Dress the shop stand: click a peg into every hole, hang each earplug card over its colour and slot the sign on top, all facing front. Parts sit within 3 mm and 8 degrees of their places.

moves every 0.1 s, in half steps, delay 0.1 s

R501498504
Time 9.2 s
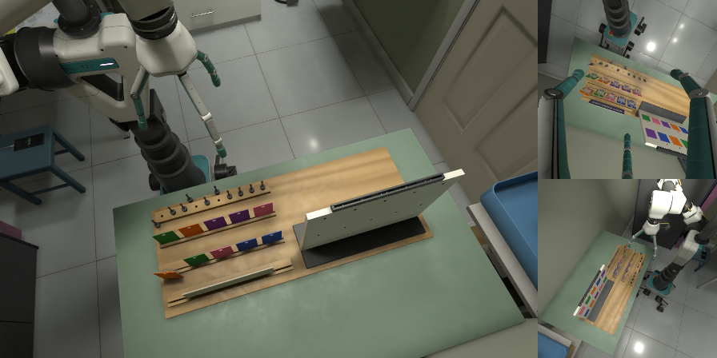C563 R464621346500600500599500513175t500404700i583548700m417548700e380571317

R501500502
hold
Re499496496
Re497490497
R501500504e497486497
Re496484495
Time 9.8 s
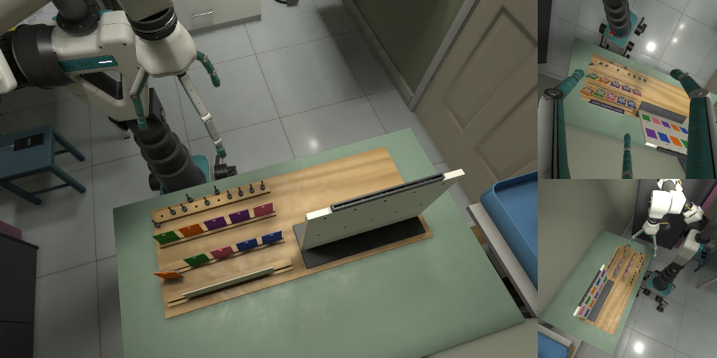C563 R464621346500600500599500513175t500404700i583548700m417548700e379569317

Re496482495
R503500501e496478495
Re496476495
Re496472495
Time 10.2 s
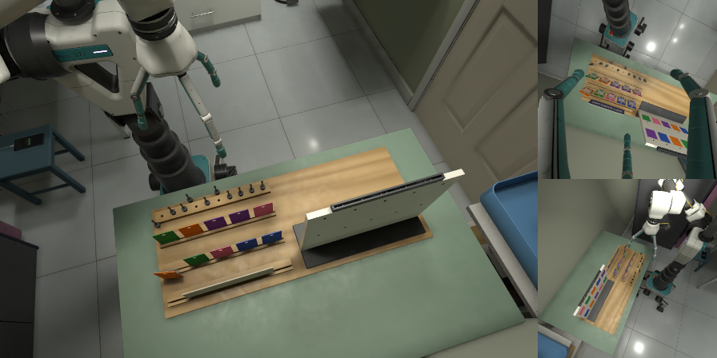C563 R464621346500600500599500513175t500404700i583548700m417548700e379566316

Re495472493
Re495470493
Re497472493
Re497470493
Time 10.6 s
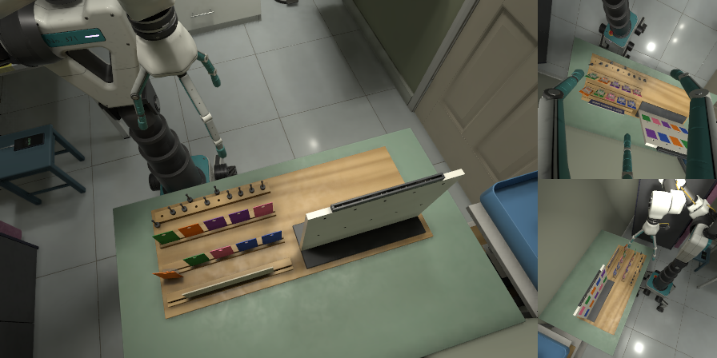C563 R464622346500600500599500513175t500404700i583548700m417548700e378560316

Re497470493
Re497470493
Re499472492
Re499472492
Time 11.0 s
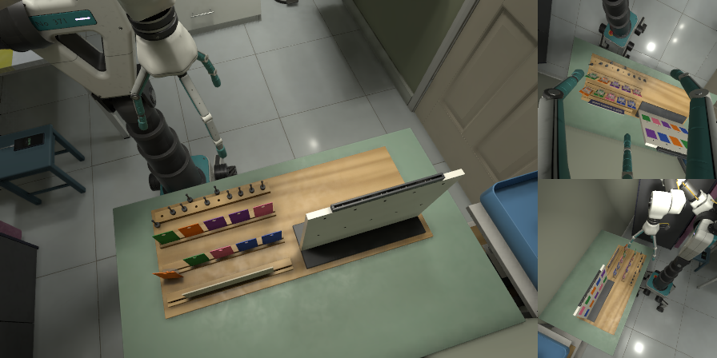C563 R464622346500600500599500513175t500404700i583548700m417548700e378555315

Re499470492
Re499470492
R501498504e501470491
Re502476493
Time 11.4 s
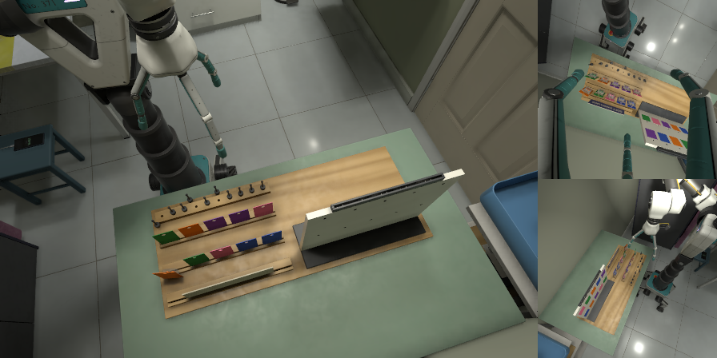C563 R464622346500600500599500513175t500404700i583548700m417548700e378550313

R501498504e502480493
Re500486496
hold
Re499492498
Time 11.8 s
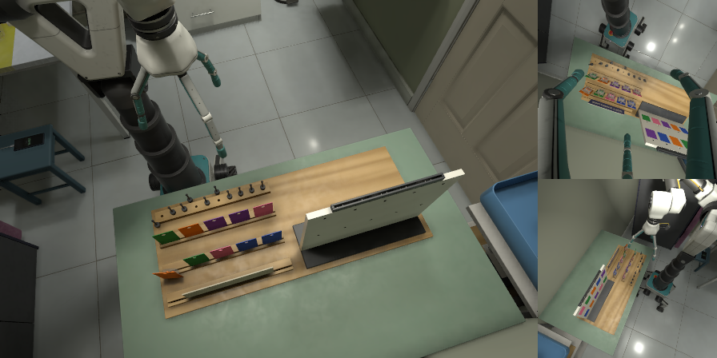C563 R464622346500600500599500513175t500404700i583548700m417548700e378547313

R501496504
hold
hold
hold
R496500500500502500500t500504500i496498500m504498500
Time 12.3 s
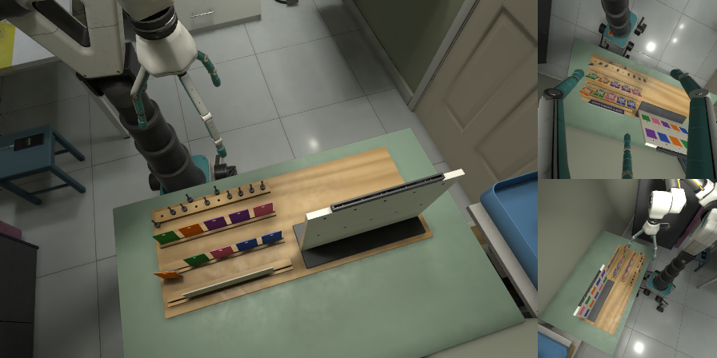C563 R464621346500600500599500513175t500404700i583548700m417548700e379546313

R490506495500506500500t500510500i492495500m508495500
R475514486500512500500t500512500i490494500m510494500
R462520478500516500500t500511500i490495500m510495500
R445530470500522500500t500511500i490495500m510495500
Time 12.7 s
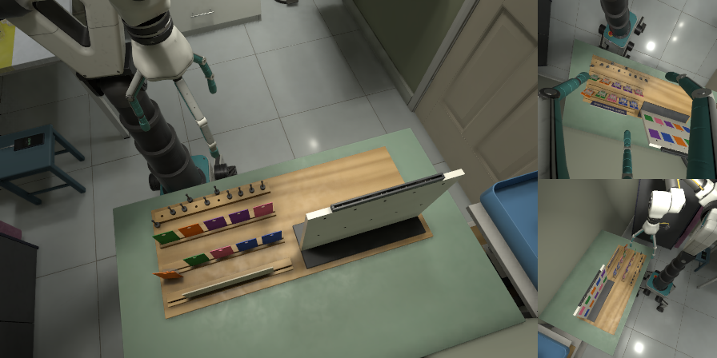C563 R460623344500600500600500507152t500417700i572541700m428541700e375547311

R430538463500530500500t500511500i491495500m509495500
R416548453500536500500t500511500i491494500m509494500
R405554447498542501500t500511500i491494500m509494500
R399558443498544501500t500511500i491494500m509494500
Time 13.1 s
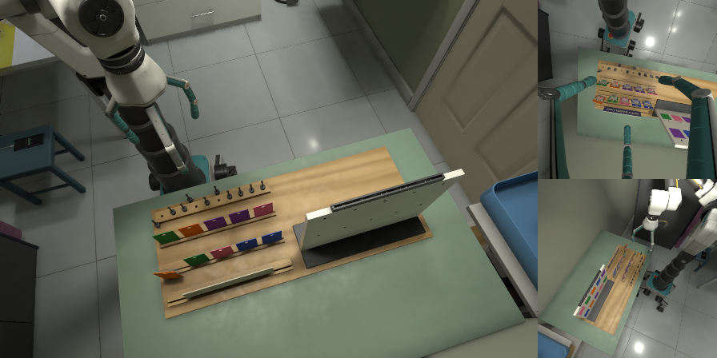C563 R447631336501600500599499488124t500432700i560534700m440534700e360550307

R394558442499544503500t500511500i490495500m510495500e387522485
R394560442501544502500t500511500i490495500m510495500e385526491
R396560441501544502500t500511500i490494500m510494500e385526497
R396560441500546500500t500511500i490494500m510494500
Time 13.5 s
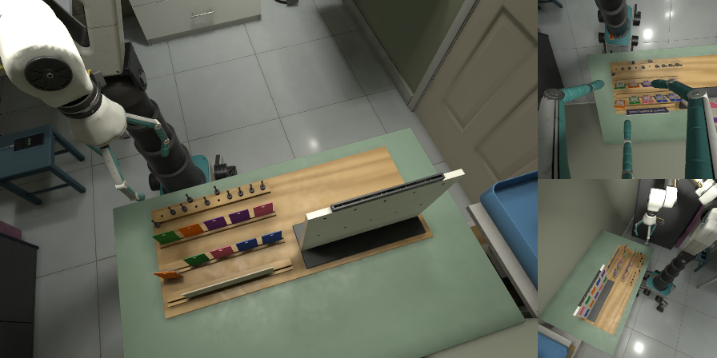C563 R429641326500600500593500463095t500447700i547527700m453527700e341554305

R396558441500546500500t500512500i490494500m510494500
R396558441498546501500t500512500i490494500m510494500
R396560441499544503500t500512500i490494500m510494500
R396560441499544503500t500512500i489494500m511494500
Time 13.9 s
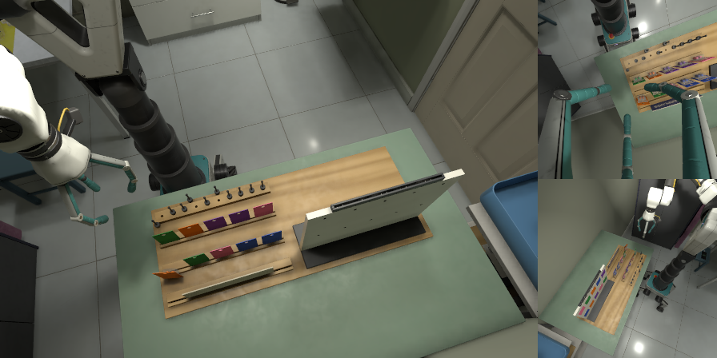C563 R411652315500600500580500440064t500463700i534520700m466520700e322560306

R396560441499544503500t500513500i489494500m511494500e396538529
R396560441498546501500t500513500i489494500m511494500e396540536
R396558441498546501500t500506500i489494500m511494500e400538541
R396560441500544500500t500506500i495497500m505497500e410540543
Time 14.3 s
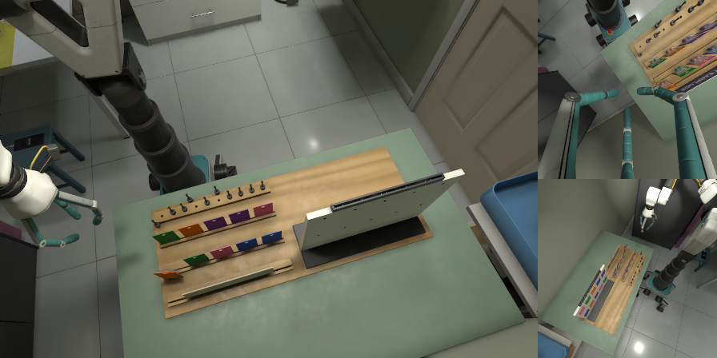C563 R393662305500600500561500421033t500478700i520512700m480512700e305567312

R399558443500544500500t500502500
R405554447498540501500t500508498i493496498m507496498
R415548451498538501500t500501500i498499500m502499500
R429540461499530503500i499499500
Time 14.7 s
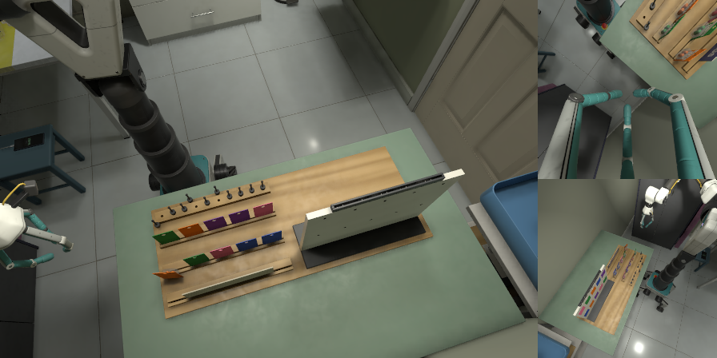C563 R377672295500600500540500408020t500484699i514508699m486508699e292573319

R445530468499526503500
R462522478499518503500t500499500
R475512486498512501500
R487506494
